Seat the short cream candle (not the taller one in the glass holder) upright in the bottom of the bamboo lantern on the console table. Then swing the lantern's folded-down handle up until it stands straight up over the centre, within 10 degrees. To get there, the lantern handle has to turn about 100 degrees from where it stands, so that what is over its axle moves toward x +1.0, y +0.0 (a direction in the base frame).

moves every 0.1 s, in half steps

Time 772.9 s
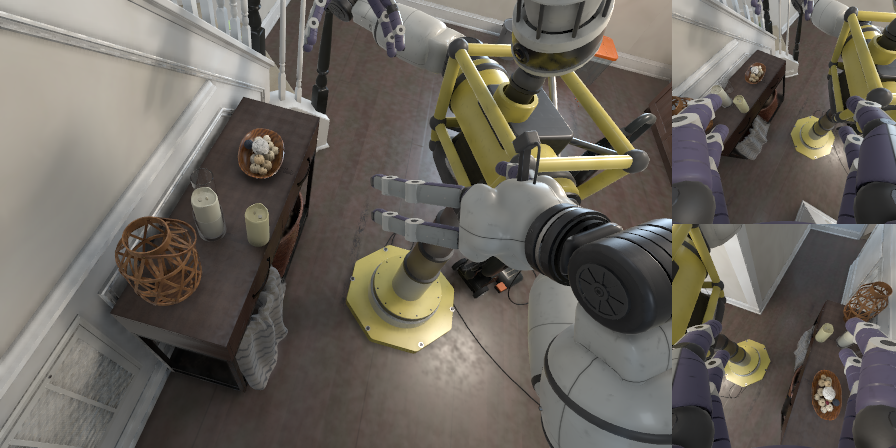C556 R528638482509566426401496484202t529383735i529616735m471616735r471384735e530675616 L562621349483564575597499523202t529617735i529383734m471383734r471617734e618666237

Rt500501500i500499500m500499500r500501500
R490510488503502499500t500512500i500488500m500488500r500512500 L484504501500496500500
R477528471507506499500 L459512502501490503500
R460546451510508498500t500510500i500489500m500489500r500511500 L431524504503482504500
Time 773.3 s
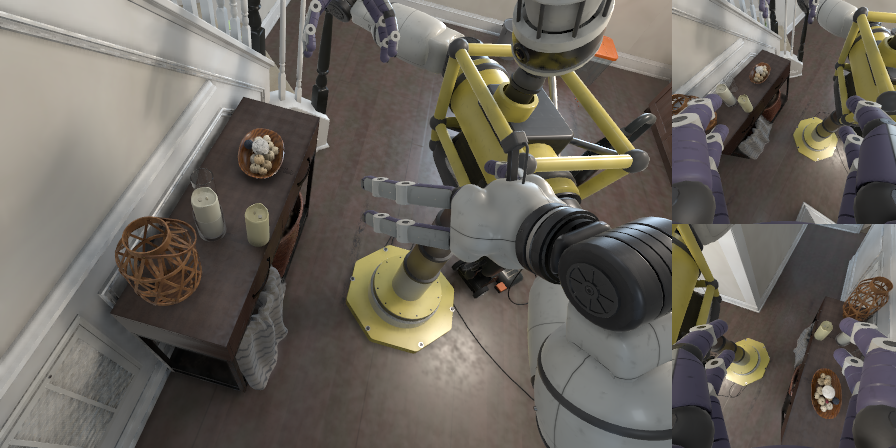C556 R524642478508569428401498487185t529395735i529605735m471605735r471395735e528675614 L556622349478563574596500528202t529617735i529383735m471383735r471617734e617666237

R450558439512510499500t500506499i500490499m500490499r500510499 L413530504504478504500
R443564434513512500500t500505500i500489500m500489500r500511500 L405530507504474506500e509516496
R442566433513514500500t500506500i500489500m500489500r500511500 L400532508505472507500e508512497
R442566433513514500500t500507500i500489500m500489500r500512500 L401530507505472507500e503512499
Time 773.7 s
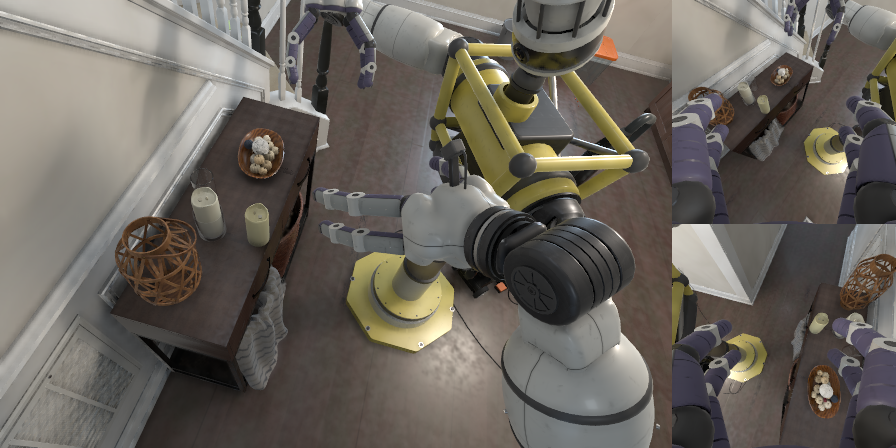C556 R512656465505576435400501494165t529402735i529592735m471592735r471407735e520675604 L536629351464561571590501544202t529617735i529383735m471383735r471617735e616669237

R442564433515514501500t500508500i500489500m500489500r500511500 L402530505504472509500e500514500
R442564433514514503500t500508500i500489500m500489500r500511500 L399532506504470509500e498516499
R442564433513514502500t500509500i500489500m500489500r500512500 L401534507504470509500e497516501
R442564433513514502500t500509500i500488500m500488500r500512500 L404538508506470510500
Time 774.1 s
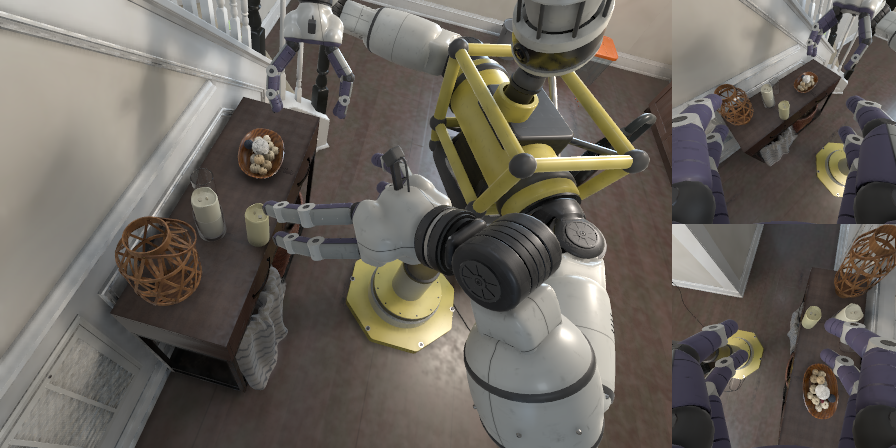C556 R500670451501583444400503503141t529413735i529579735m471579735r471422735e513674591 L514636352449558564579503561202t529617735i529383735m471383735r471617735e613671238

R442566433513516502500t500509500i500489500m500489500r500512500 L408546510506470510500
R441566430514516503500t500509500i500488500m500488500r500512500 L414558511506468510500
R441566430514514503500t500510500i500488500m500488500r500512500 L423570515504466511500
R442564433513514502500t500510500i500495500m500495500r500505500 L433576518504466511500
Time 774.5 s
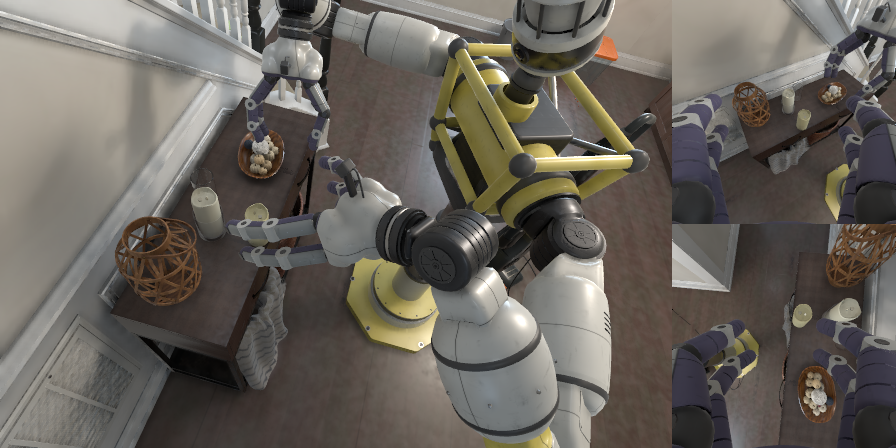C556 R487684436497589454401503512115t529425735i529565735m471565735r471436735e506674575 L495648355433554551563504577202t529617735i529383735m471383735r471617735e610675239

R443566434512514504500t500510500i500495500m500495500r500505500 L441584520505466512500
R443568434512514504500t500510500i500497500m500497500 L447588521506468510500
R445574435512514504500t500499500i500498500m500498500r500502500 L451594522506468510500
R453578446510512503500t500507499i500485498m500485498r500514498 L452592521504468509500
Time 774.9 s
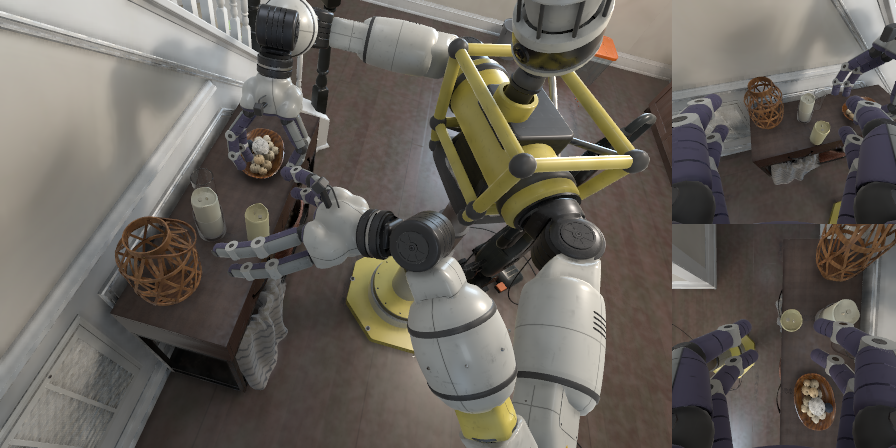C556 R475699423495593463402503521104t529432735i529562735m471562735r471439735e502674559 L482667358420548535542504591202t529617735i529383735m471383735r471617735e607683241

R464584455507508504500t500505500i500499500m500499500r500501500 L451592522504468509500
R473582469504506504500t500505500i500501500m500501500 L450592524504470509500
R483580480t500502501e500532496 L449596526504468509500e438562543
R491566487t500501500 L447594525503468508500e432568551
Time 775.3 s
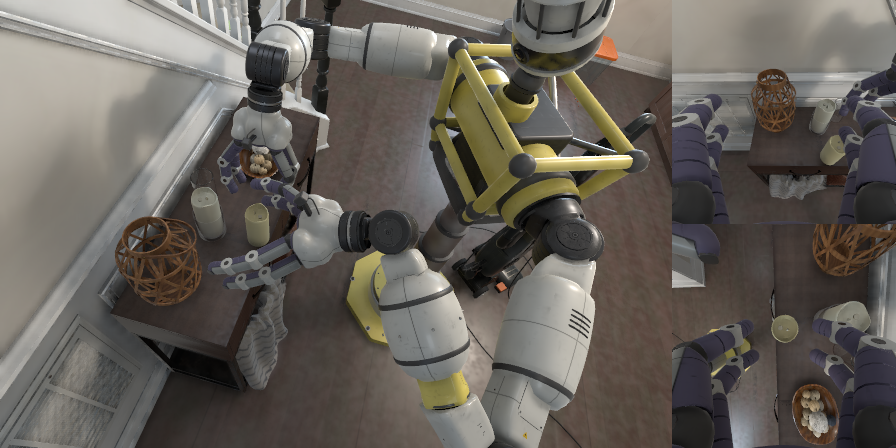C556 R471717417493594468403501524096t529438735i529560734m471560734r471440735e501680551 L471686362411542517520502598202t529617735i529383735m471383735r471617735e595695248

R496556494498502504500 L447590525504470506500e429572563
R499536497 L443586521504472506500e434570565
L440582517502474505500
R499502502 L440568513500480504500
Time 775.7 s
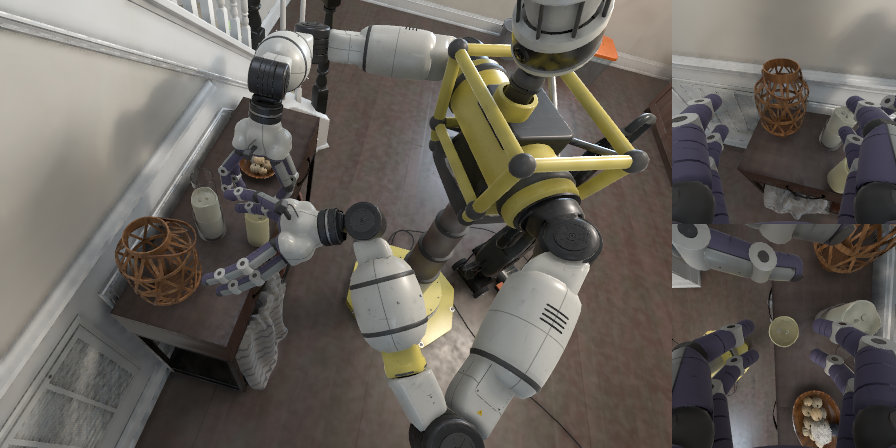C556 R470723416492594467403500525096t529439735i529560734m471560734r471440735e501684552 L459703365408539501501500600202t529617735i529383735m471383735r471617735e582709261

L444554510501486503500
L448542506501492503500e474496521
L456532503501496503500e480452499
L471516499e487442491
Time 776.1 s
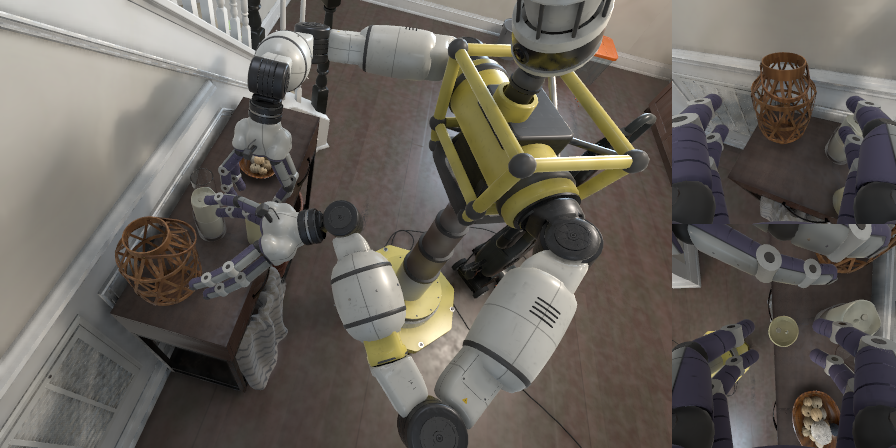C556 R470723416492594467403500525096t529439735i529560734m471560734r471440735e501684552 L448711366407537495494500600202t529617735i529383735m471383735r471617735e575709267

L488506496501500498500
R501500498 L499502497
hold
Rt500501500i500499500m500499500r500501500 Lt500499500i500501500m500501500r500499500
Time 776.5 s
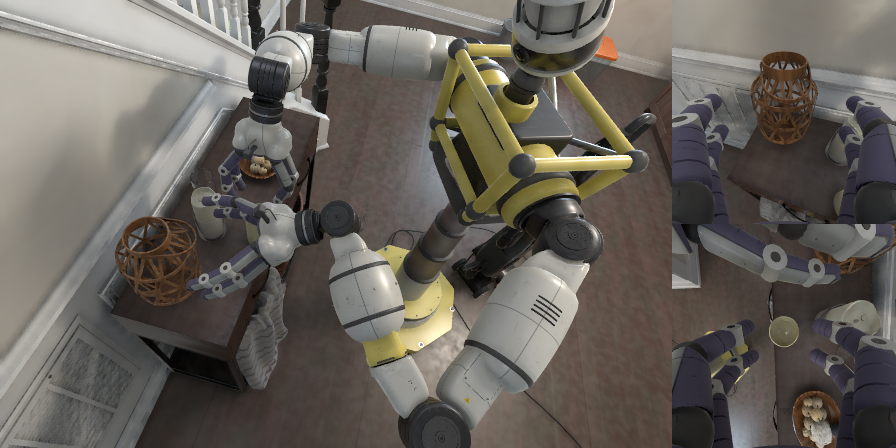C556 R470723416492594467403500525096t529439735i529560734m471560734r471440735e501684552 L448712365407538495494500600202t529617735i529383735m471383735r471617735e575705266

R499516497t500505500i500495500m500495500r500505500 L480508499t500495500i500505500m500505500r500495500e496488500
R496540489 L450520497e487476503
R496560485t500505500i500495500m500495500r500505500 L423532498t500496500i500505500m500505500r500495500e479464507
R496566485t500505500i500495500m500495500r500505500 L414538498t500497500i500504500m500504500r500496500e471456513
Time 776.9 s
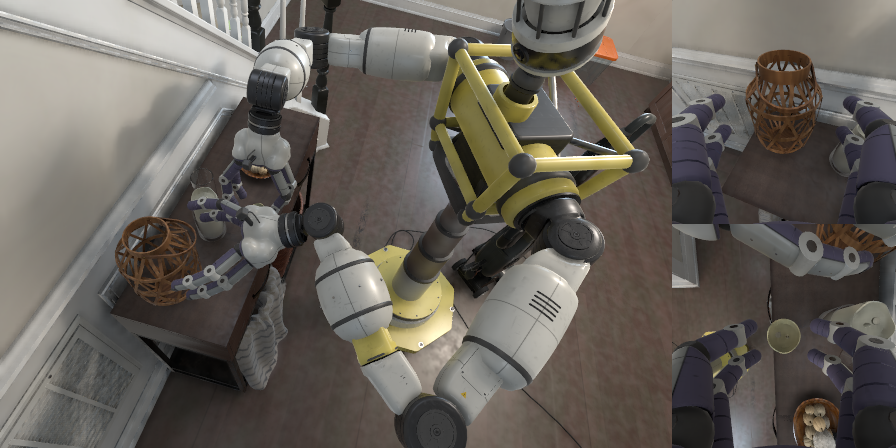C556 R470732414492594467403500525086t529445735i529556734m471556734r471445735e501688551 L436717365408538494494500600196t529611735i529389735m471389735r471611735e572701267

R500562491t500505500i500495500m500495500r500505500 L417534497500502500500t500497500i500505500m500505500r500495500e473460513
R501554494t500505500i500495500m500495500r500505500 L424530496t500497500i500504500m500504500r500496500e475462514
R497542496t500505500i500495500m500495500r500505500 L436526495t500497500i500504500m500504500r500496500e480470513
R501532498t500505500i500495500m500495500r500505500 L446520496t500497500i500504500m500504500r500496500e482478513
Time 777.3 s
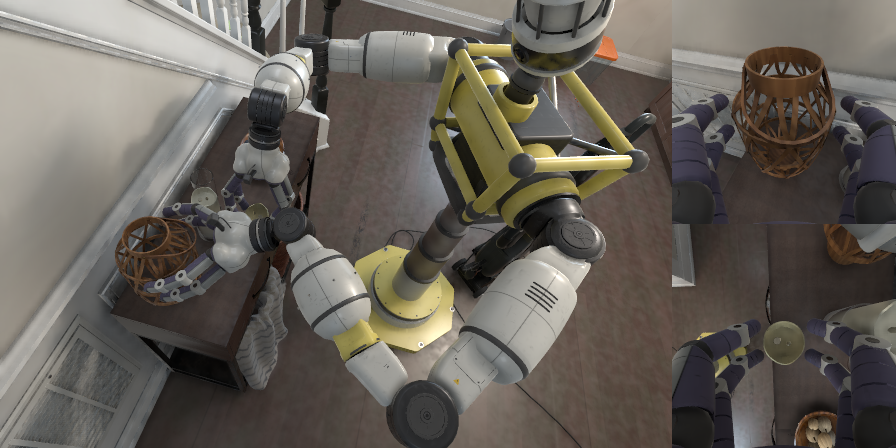C556 R469743413492594467403500525074t529451735i529550735m471550735r471451735e502694551 L420723364407538495494500600186t529607735i529395735m471395735r471605735e565693271

R500518500t500505500i500495500m500495500r500506500 L458518499t500497500i500504500m500504500r500496500e485486513
R500508500t500505500i500495500m500495500r500506500 L467514499t500497500i500504500m500504500r500496500e488490510
Rt500505500i500495500m500495500r500506500 L480510499t500496500i500504500m500499500r500496500e492492507
Rt500505500i500495500m500495500r500506500 L493504501t500496500i500504500r500501500e500498500
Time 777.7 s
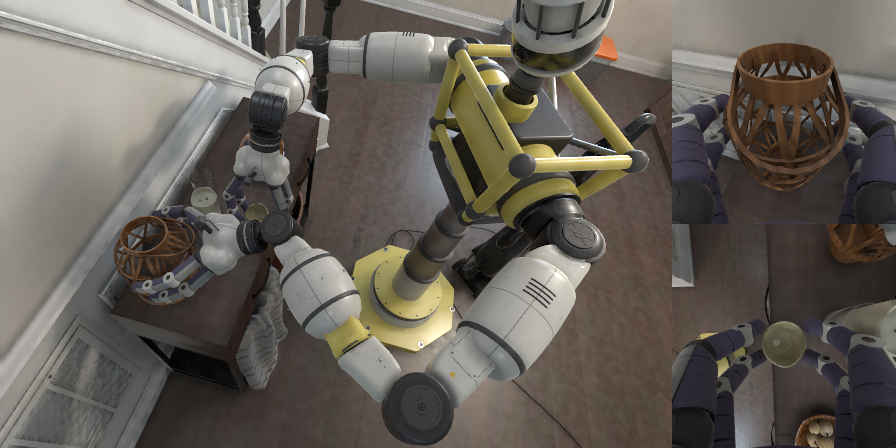C556 R469744413492594467403500525061t529457735i529544735m471544735r471458735e503695551 L414725364408538495495500600176t529602735i529400735m471395734r471601735e563691274

Rt500505500i500495500m500495500r500506500 Lt500497500i500504500r500501500
Rt500505500i500495500m500495500r500506500 Lt500497500i500499500
Rt500505500i500495500m500495500r500506500 Lt500497500
Rt500505500i500495500m500495500r500501500 Lt500497500
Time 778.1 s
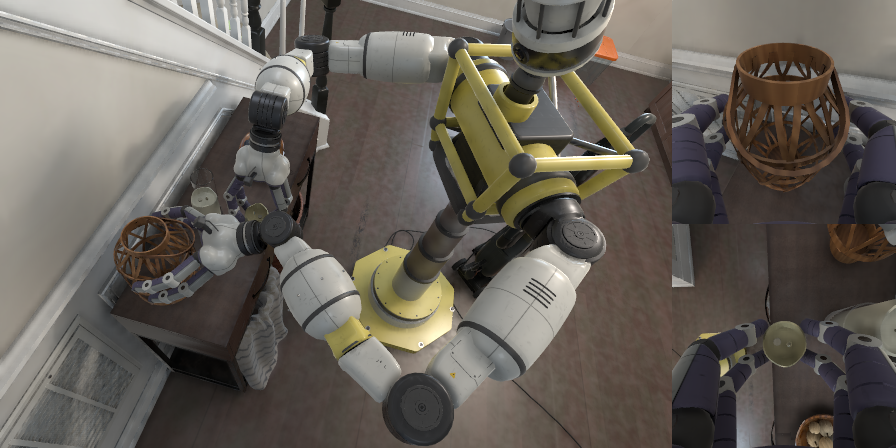C556 R469744413492594467403500525051t529463735i529539735m471539735r471463735e503695551 L414725364407538495495500600173t529598735i529400735m471395735r471603735e563691274

Rt500501500i500499500m500499500r500502500
Rt500512496i500482495m500483495r500518494 Lt500495501i500511502m500511503r500489502
Rt500523492i500467488m500468488r500534487 L500500500t500483502i500530503m500531504r500470504
Rt500530488i500457482m500458482r500543481 Lt500470502i500547502m500549504r500452503
Ri500458483m500459483r500542482 Lt500468502i500548501m500551503r500450502
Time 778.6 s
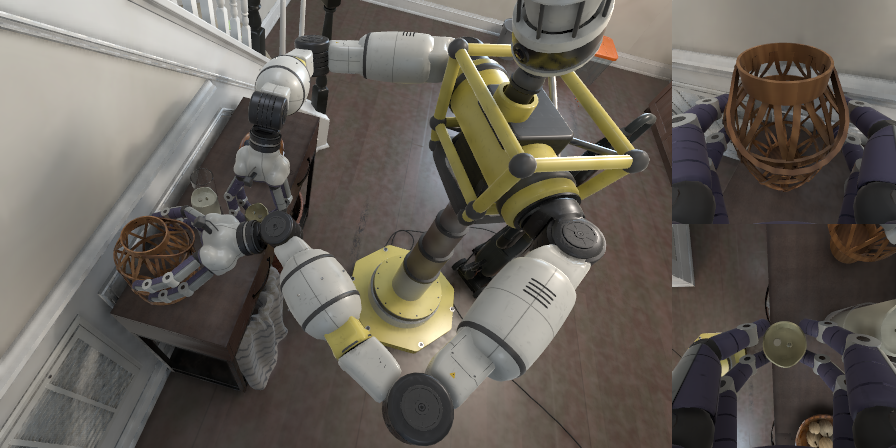C556 R469744413492594467403500525046t530466734i529537734m471536733r471466734e503695551 L414725364407538495495500600166t530596735i529405736m471398735r471600735e563691274

Rm500460484 Li500546501r500450502
Rt499527490r500541483
hold
hold
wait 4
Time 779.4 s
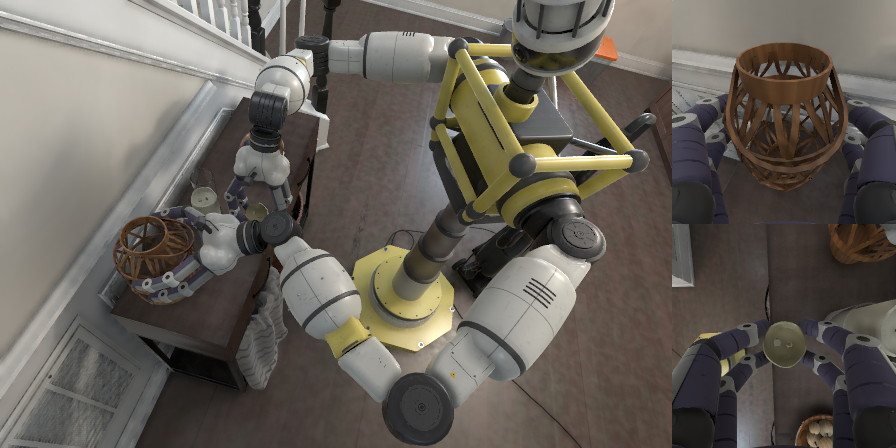C556 R470744413492594467403500525045t530466733i529537734m471536733r471466734e503695551 L414725364407538495495500600165t530596735i529406736m471398736r471599735e563691274

R499468502 L497472501496502500500
R496434503497500501500 L493440501491504500500
R494402504496502500500 L492412503483506498500
R491390509491504500500 L494410504475510496500t499467502i500545501m500546503r500467502
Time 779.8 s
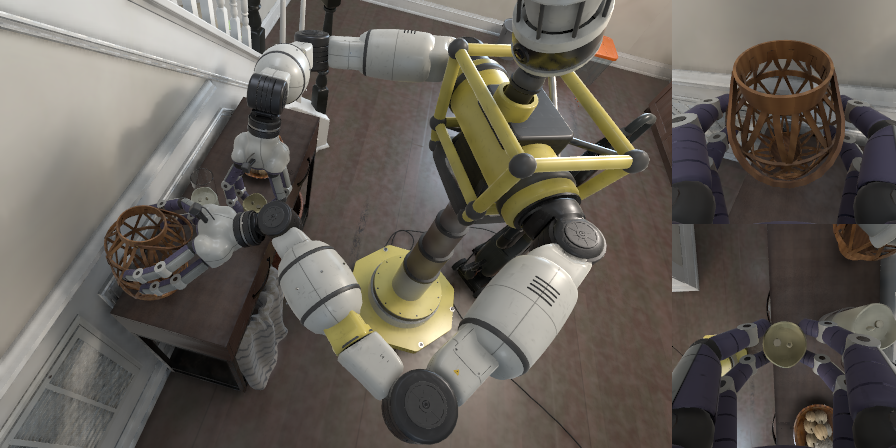C556 R469730413491593465403501526045t530466733i529536734m471536733r471466734e502691551 L413713364408538495499510600164t530596735i529406736m471401736r471588736e562684274

R479392514483506498500e500466531 L494422504468514497500e494424504
R468394520474508498500 L493434501466514497500e496426500
R462408528467510499500 L496442503468514497500e499436502
R456414530462512499500e519520574 L497444501466514497500
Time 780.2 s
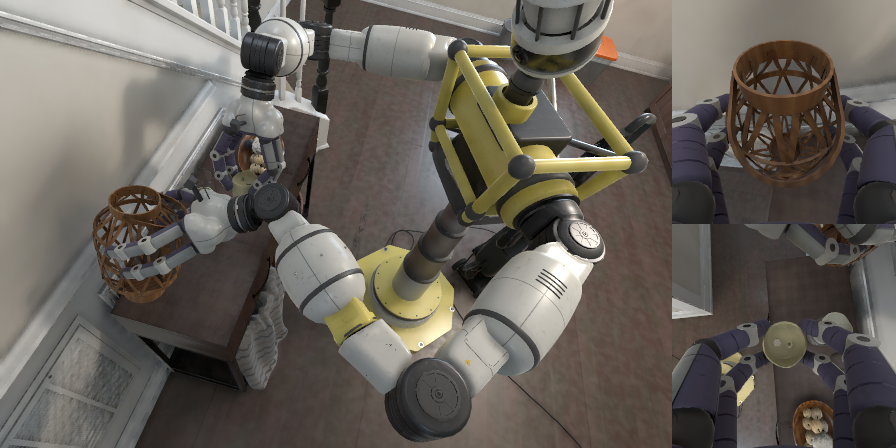C556 R462708417489585448405506531045t530466733i529537734m471536733r471466734e503687560 L412700365408539496510534593164t530596735i529407736m471401736r471588736e560669274

R457424532462512499500e523528571 L496448500466514497500
R454416529462512501500e524526568 L493438501467514499500
R458428531462512501500 L499450502466514497500
R454430529460512500500 L495448502466514497500
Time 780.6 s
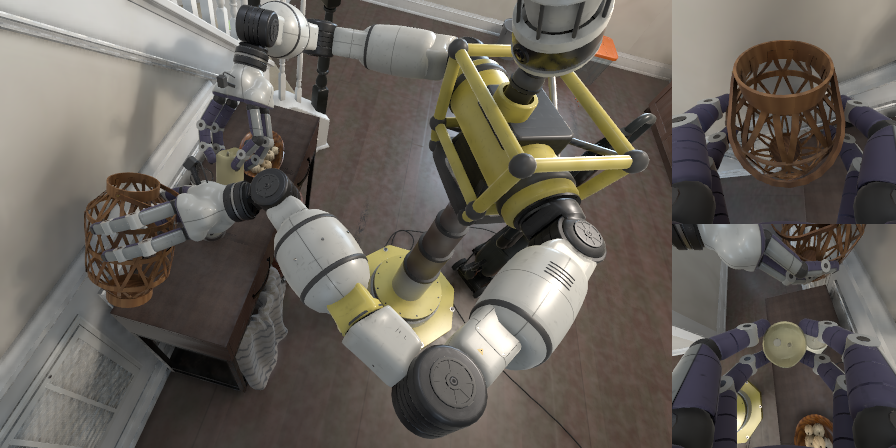C556 R452691422484568429408516536045t530466733i529537734m471536733r471466734e507692573 L411690365408539495521557579164t530597735i529407736m471402736r471588736e561656276

R457428528460512500500 L496446500466514497500
R459426529462512501500 L497444501468514497500
R457426528462514501500 L497444501465514498500
R455428527460514500500 L495448502465514498500
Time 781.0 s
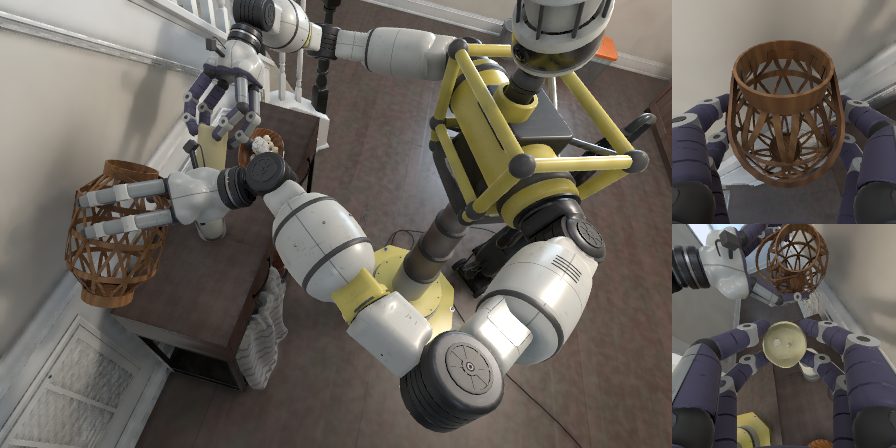C556 R443675427477547415412527539045t530466733i529537734m471536733r471466734e512700582 L410679365408540495530575559164t530597735i529407736m471402736r471588736e562645278

R458428526460512500500 L496448504466514497500
R458426526460512500500e522542522 L497446501466512497500t499467502i501545501m501545502r501467502
R456428525460514500500e521540517 L498448499468512497500
R458430522462514501500 L497452501470512498500
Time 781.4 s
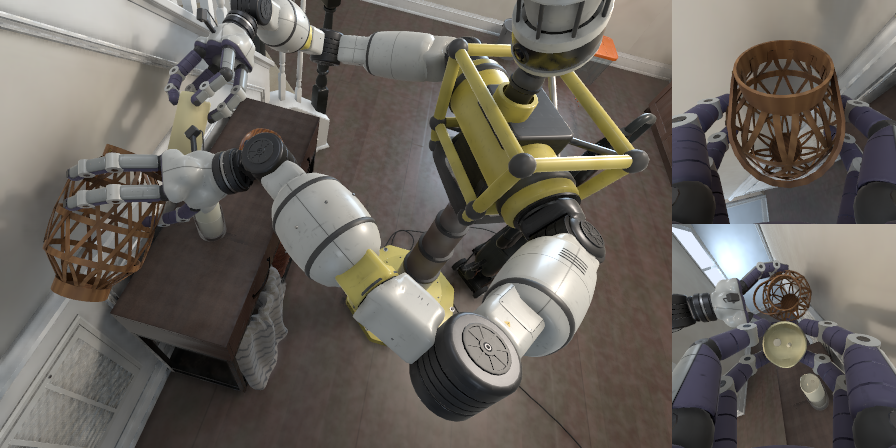C556 R433658433470523407416538537045t530466733i529537734m471536733r471466734e516707586 L409668365409541495536586536164t530597735i529407736m471402736r471588736e563634281

R459432515462512501500 L497458501472510497500
R459438506463512502500 L497462501474508498500
R459456484469512500500 L497468501480506499500
R463472462475510501500 L498476499485506499500
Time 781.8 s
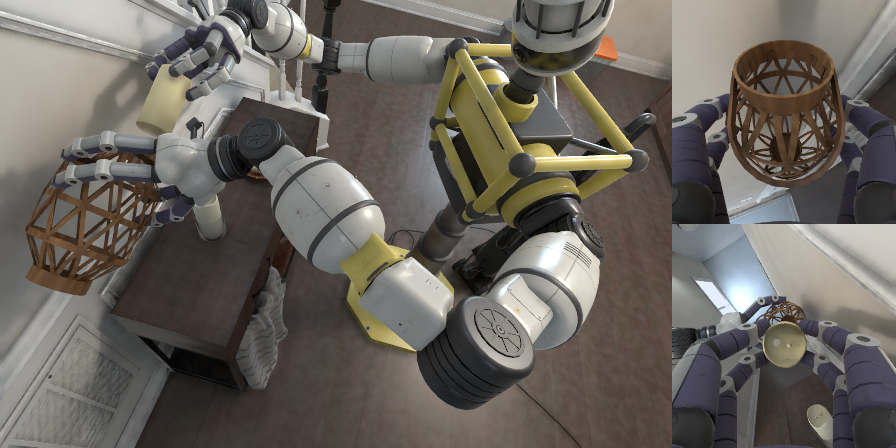C556 R424645432463502407418547534045t530466733i529537734m471536733r471466734e517715583 L408661366409541493540590518164t530597735i529407736m471402736r471588736e564626283

R472488448484506501500 L500484500491504500500
R481500453490504502500
R491502473 Li501545501m501545503r501467502
R498504490497502501500 L500498500498500504500i501545501m501544503r501467502
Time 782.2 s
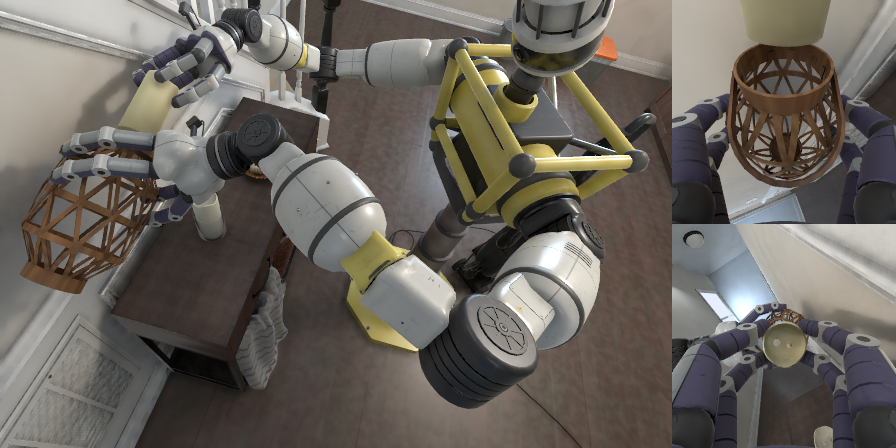C556 R420645425461496408419548532045t530466733i529537734m471536733r471466734e515718574 L408660366409542494540590516164t530597735i529407736m471402736r471588736e564625284

R503500499 Li501545501m501544503r501468502
Li501545501m501544503r501468502
L502498501i501545501m501544503r501468502
Li501545501m501544502r501468502
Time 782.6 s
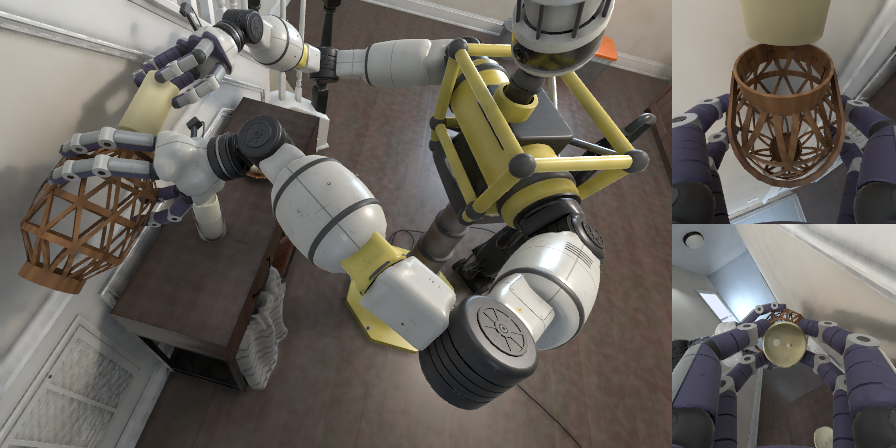C556 R420645424461496408419548533045t530466733i529537734m471536733r471466734e515718574 L408660365409541493539591515164t530597735i529407736m471402736r471588736e564625284

Li501545501m501544502r501468502
R502500501 Li501545501m501544503r501468502
L502498501i501545501m501544503r501468502
Li501545501m501544503r501468502
R501498498497500501500 L502498501497500501500i501545501m501544502r501468502
Li501545501m501544502r501468502
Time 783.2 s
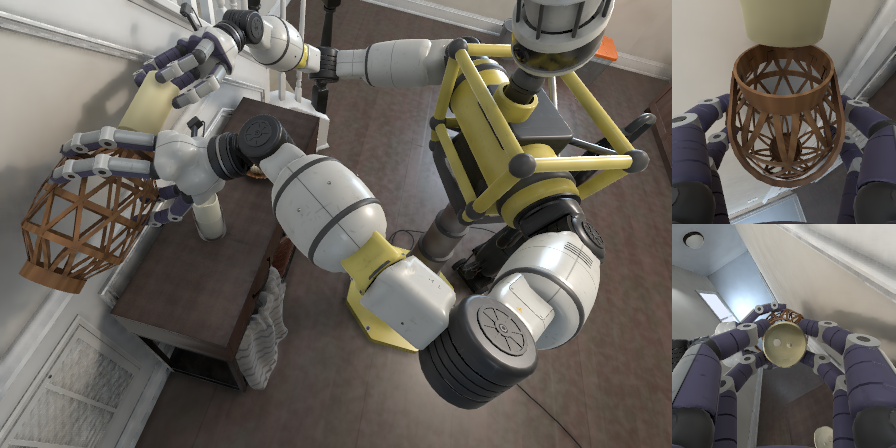C556 R420645425461496408419548532045t530466733i529537734m471536733r471466734e515719574 L408660366409541493539591515164t530597735i529407736m471402736r471588736e564625284

R504496497501500503500 Li501545501m501544503r501468502
R507490495504502504500 Li502545501m502544503r502468502
R511488487506502505500i501459483m501460484r501541483 Li502545501m502544503r502468502
R510490480506502505500i501459483m501460484r501541483 Li502545501m502544502r502468502
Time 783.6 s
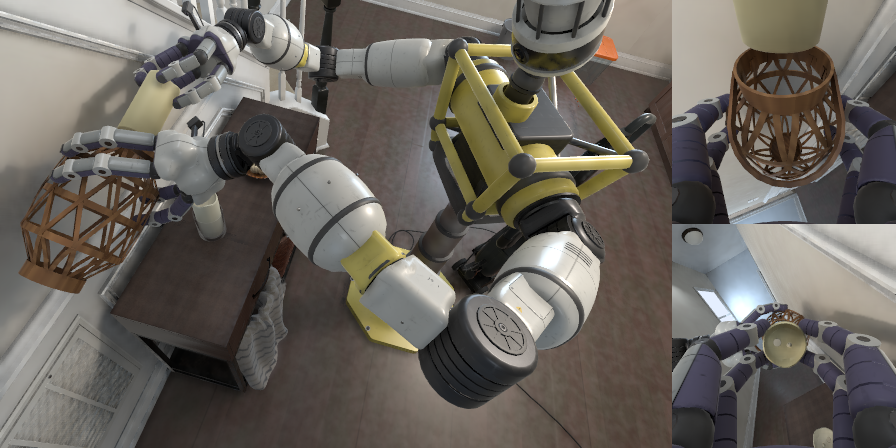C556 R422643423460497408418545534045t530466733i529537734m471536733r471466734e514717574 L408660366409541493539591515164t530597735i529407736m471402736r471588736e564625284

R504500470i501459483m501460484r501541483e490484488 Li502545501m502544502r502468502
R495506464502500501500i501459483m501460484r501541483e490492479 Li502545501m502544503r502468502
R489512459i501459483m501460484r501541483 Lt498467502i502545501m502544503r502468502
R488518452i501459483m501460484r501541483 Li502545501m502544503r502468502
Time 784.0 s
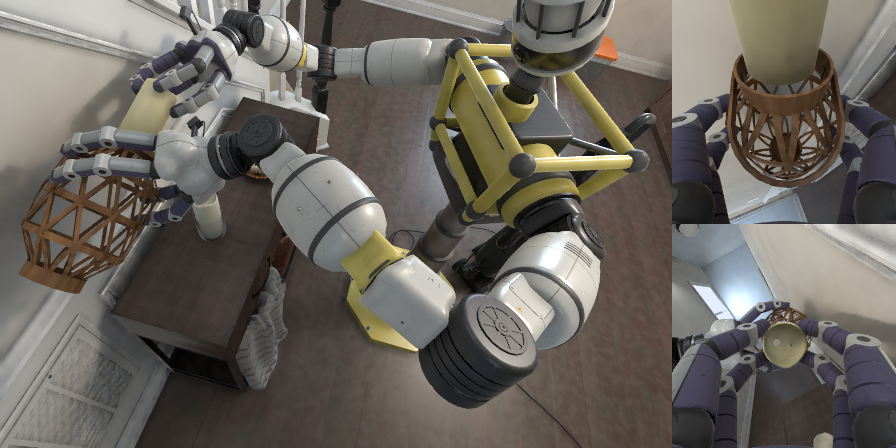C556 R421645416460499408417543536045t530466733i529536733m471536733r471466734e512715570 L408660366409541493539591515164t530597735i529407736m471402736r471588736e564625284

R488520447i501459484m501460485r501541484 Li502545501m502544502r502468502
R486520446i501459484m501460485r501541484 Li502545501m502544502r502468502
R487520449i501459483m501460484r501541483 Li502545501m502544502r502468502
R489520454i501459483m501460484r501541483 Li502545501m502544503r502468502
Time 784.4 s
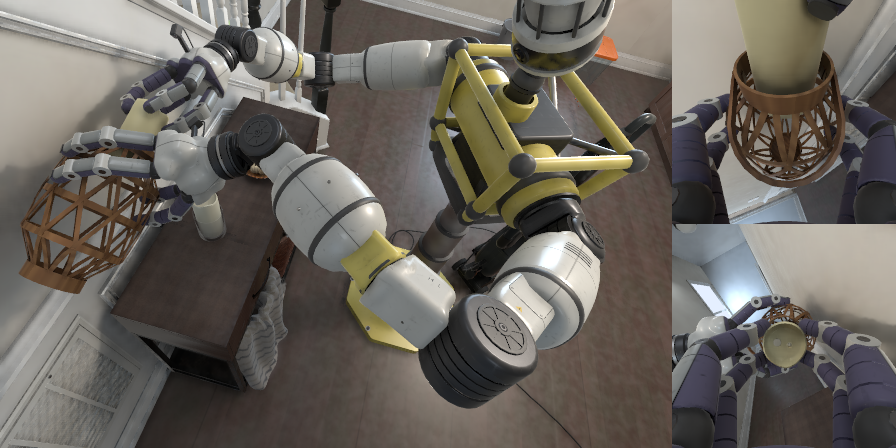C556 R418649405460499408417543535045t530466733i529536733m471536733r471466734e510716560 L408660366409541493539591515164t530597735i529407736m471402736r471588736e564625284

R492516462i501459483m501460484r501541483 Li502545501m502544503r502468502
R494512472i501459483m501460484r501541483 Li502545501m502544502r502468502
R495508482i501459483m501460484r501541483 Li502545501m502544502r502468502
Ri501459483m501460484r501540483 Li502545501m502544502r502468502
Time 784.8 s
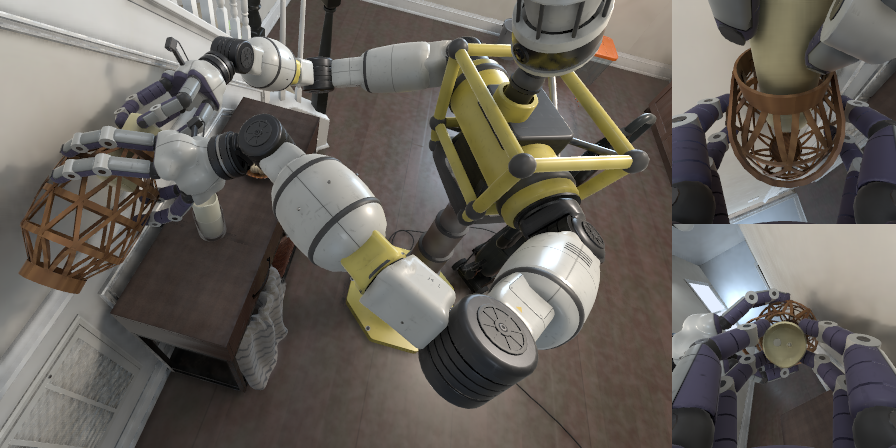C556 R416652398460499408417543536045t530466733i529536733m471536733r471466734e509717555 L408660366409541493539591515164t530597735i529407736m471402736r471588736e564625284

Ri501459483m501460484r501540483 Li502545501m502544503r502468502
Ri501459483m501460484r501540483 Li502545501m502544503r502468502
Ri501459484m502460485r502541484 Li502545501m502544502r502468502
Ri502459484m502460485r502541484 Li502545501m502544502r502468502
Rt499520493i501468489m501469489r501531489 Li502545501m502544502r502468502
Rt500507498i500489497m500489497r500511497 Li502545501m502543503r502468502
Rt500499500i500501500m500501500r500499500 Li502545501m502543503r502468502
Rt500497500i500503500m500503500r500497500 Li502545501m502543502r502468502
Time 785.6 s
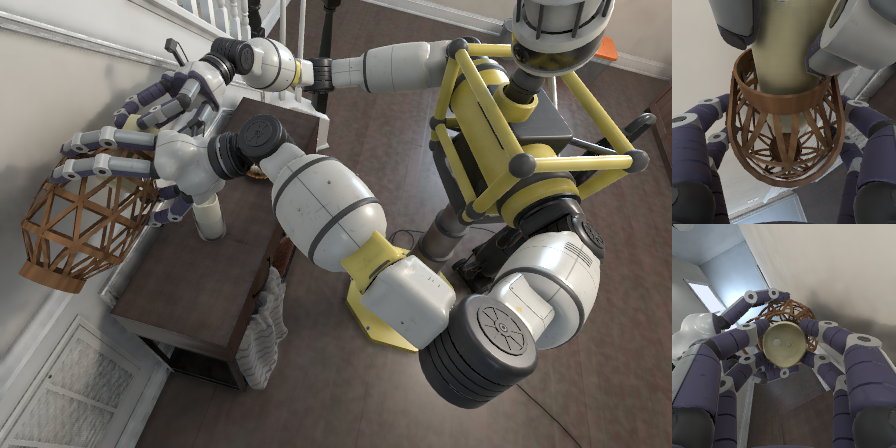C556 R416652398460499408417543536047t530465734i529538734m471537734r471465734e509717555 L408660366409541493539591515164t530597735i529407736m471402736r471588736e564625284

Rt500495500i500504500m500505500r500495500 Li502545501m502543502r502468502
Rt499485500i500513500m500513500r500485500 Li502545501m502543502r502468502
Rt499484500i500514500m500515500r500484500 Li502545501m502543503r502468502
Rt499488500i500509500m500510500r500490500 Li502545501m502543503r502468502
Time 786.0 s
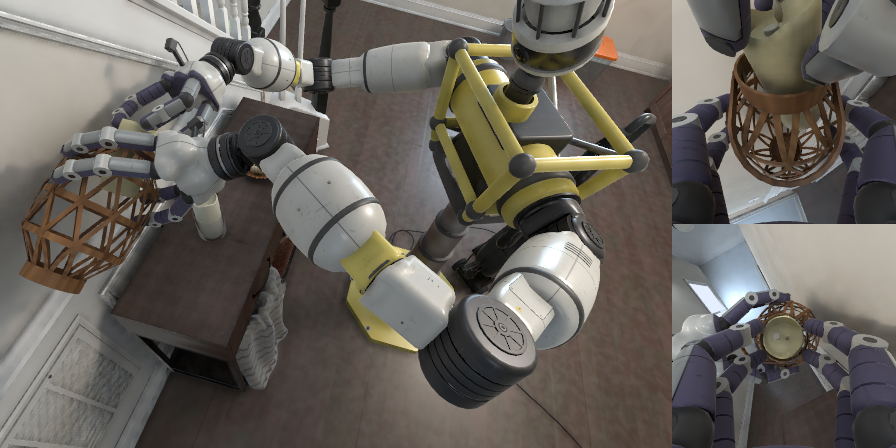C556 R416652398460499408417543536072t530451734i529549734m471549734r471452734e509717555 L408660366409541493539591515164t530597735i529407736m471402736r471589736e564625284

Rt500498500i500502500m500502500 Li502545501m502543502r502468502
Rm500498501 Lt500468502i500545500m500547502r500461501
Rt500503501
hold
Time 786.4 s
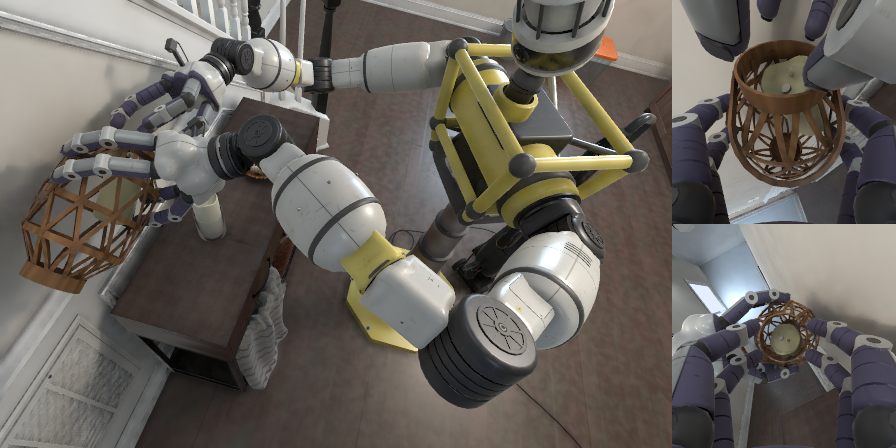C556 R416652398460499408417543536076t529449735i529551734m471551735r471449734e509717555 L408660366409541493539591515164t530597735i529407736m471402736r471589736e564625284

Rr500501500
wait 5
R502498505
R509490527e502492528
R516482553
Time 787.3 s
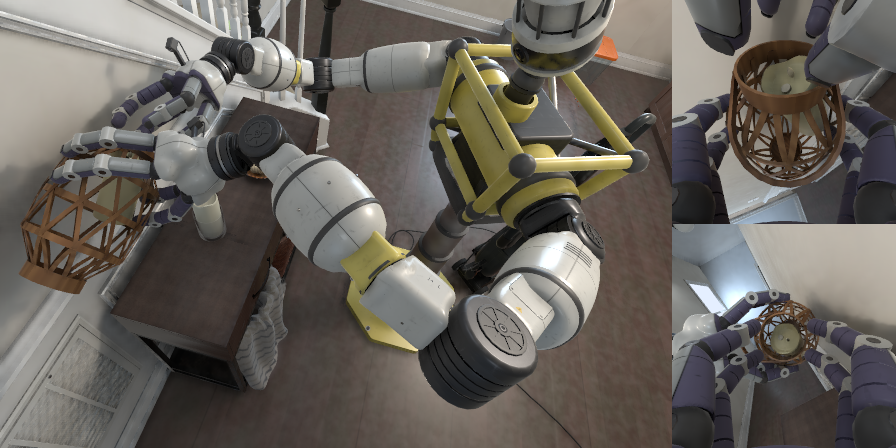C556 R417652400460499409417544536075t529450735i529551734m471551735r471449734e510717557 L408660365409541493539591515164t530597735i529407736m471402736r471589736e564625284

R526470578
R533466590
R540460589 L504498502502492505500
R547454586 L505498503504484509500
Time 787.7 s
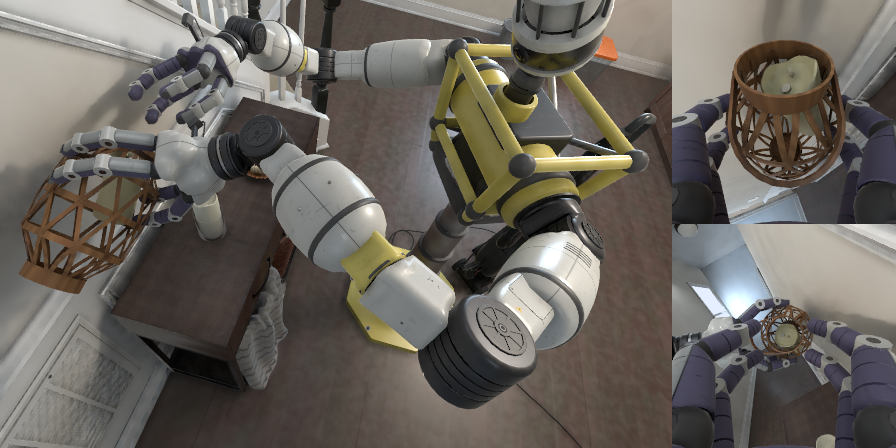C556 R423645417459498409418544536075t529450735i529551734m471551735r471449734e513716571 L408660365409540492538591516164t530597735i529407736m471402736r471589736e564625284

R552450579 L506498505508478515500
R553454569e519476565 L504496504512476521500
R549458558 L504500502515478523500
R545462549 L504502502517480524500
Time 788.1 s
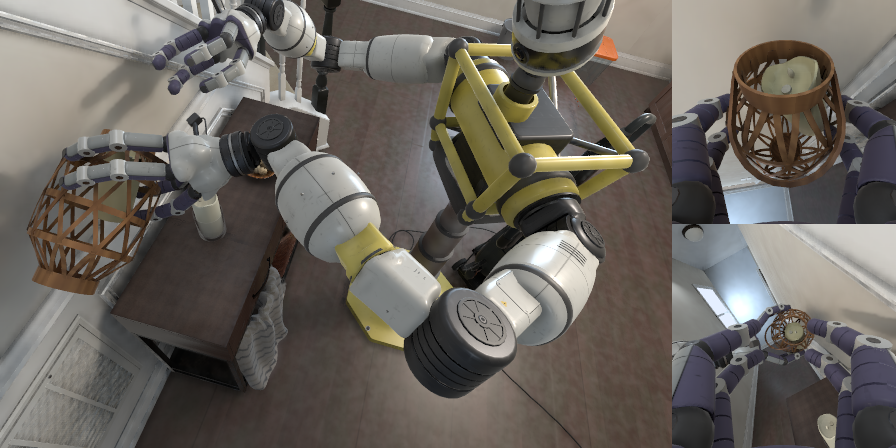C556 R434636432459498409418544537075t529450735i529551734m471551735r471449734e517713585 L409659366406529481523593530164t530597735i529407736m471402736r471589736e559629288

R538468541 L504504502518482527500
R530476530 L503504504517484529500
R516486517 L501506503514484529500
L500506504512484530500e470526534
